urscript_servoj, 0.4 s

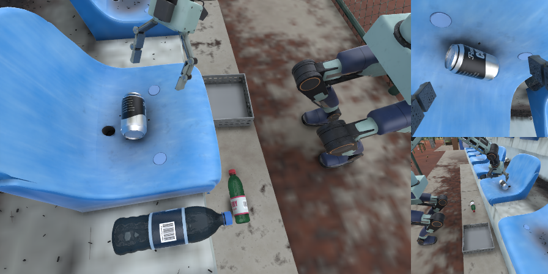R joints 18 52 14 69 28 41 -77, 761 10 625, 42 41 -81, -73 68 -4, 132. Torso joints 31. Camera 713 409 1049, -10 -44 -89, -99 16 3
servoj([0.3078, 0.9144, 0.2473, 1.2121, 0.4876, 0.7080, -1.3462])
rq_move(12)
set_torso([0.031])

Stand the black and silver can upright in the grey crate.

servoj([0.3260, 1.0286, 0.2845, 1.1071, 0.4945, 0.6929, -1.4201])
rq_move(16)
